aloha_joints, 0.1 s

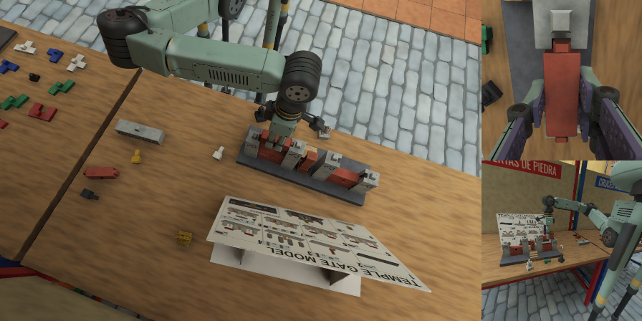R joints 18 106 -79 111 -71 95 6, 563 288 152, 0 0 -100, 100 0 0, 27. Torso joints 616. Base. Camera 891 274 761, -36 -8 -93, -34 94 5
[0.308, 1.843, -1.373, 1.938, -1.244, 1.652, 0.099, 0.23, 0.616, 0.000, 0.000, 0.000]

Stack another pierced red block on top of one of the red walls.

[0.308, 1.838, -1.381, 1.945, -1.254, 1.645, 0.103, 0.15, 0.616, 0.000, 0.000, 0.000]
